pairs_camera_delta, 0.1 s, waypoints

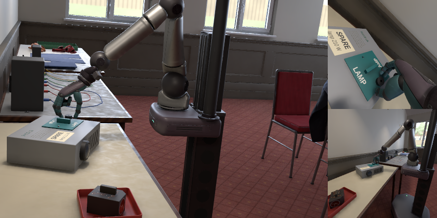R -362 23 1593, -8 97 23, -94 0 -34, 38, tips 15 20 125, 24 74 125, 6 74 125, -10 40 66, -21 39 60. Camera 539, 9 -97 -23

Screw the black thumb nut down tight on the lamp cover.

position x=+0 y=-2 z=-1 rotation rx=+2.0 ry=-20.8 rz=-4.4 grip=-1 thumb thumb_x=+1 thumb_y=+0 thumb_z=+0 index index_x=+0 index_y=+1 index_z=+0 middle middle_x=+0 middle_y=+0 middle_z=+0 ring ring_x=+0 ring_y=-1 ring_z=-1 little little_x=+0 little_y=+0 little_z=+0
